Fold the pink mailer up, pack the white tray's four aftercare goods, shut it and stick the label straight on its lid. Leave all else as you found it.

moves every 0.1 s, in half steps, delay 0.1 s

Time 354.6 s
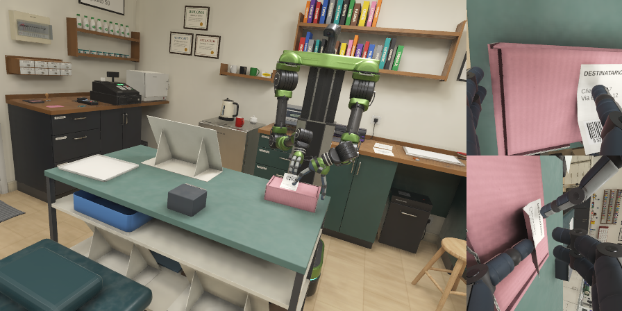C517 R588613582468541414486409462021t500480645i512517646m488517646e586603703 L603620559474596498410476537124t500568648i512426647m488426647e667589630

Rt500502501 L503542510
L502550506
R500500500 L502544506
hold
hold
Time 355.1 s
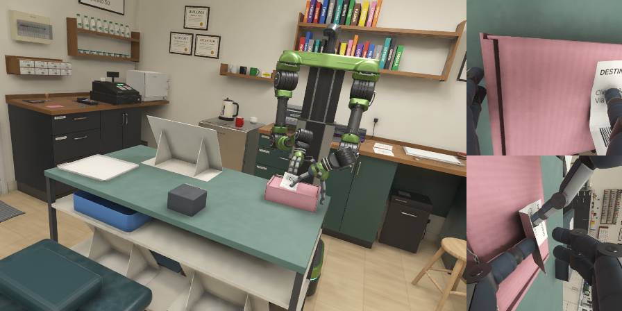C517 R588613581468541414486409462020t500481646i512517646m488517646e586603702 L603627560472596499410475537126t500579643i512426647m488426647e668590633

Rt500502499 Lt500494503
Lt500491504
R498500502t500502499 Lt500490505
Lt500489506
Lt500488506
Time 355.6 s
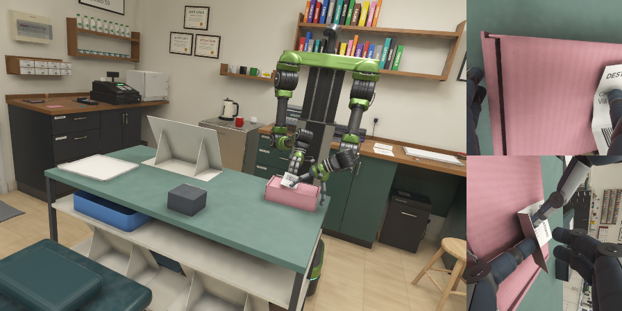C517 R588613581468541414486409462019t500481646i512517646m488517646e587603702 L603628560470596500411473536126t500581643i512426647m488426647e669591633

Lt500487506
Lt500486506
Rt500502499 Lt500485506
R496500502 Lt500484506
Lt500484505
